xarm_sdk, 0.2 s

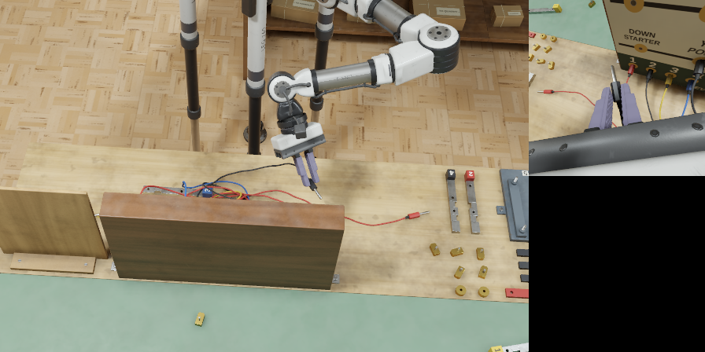R 527 -424 200, 66 -25 -71, -35 -94 1, 14. Base. Camera 1041 -1205 1596, -36 43 -83, 74 67 3
arm.set_servo_cartesian([527.0, -424.3, 200.3, 179.5, -44.6, -20.3])
arm.set_gripper_position(105)
base.move(0.0, 0.0, 0.0)

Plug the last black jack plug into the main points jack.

arm.set_servo_cartesian([491.1, -459.5, 229.3, 178.8, -44.7, -26.8])
arm.set_gripper_position(0)
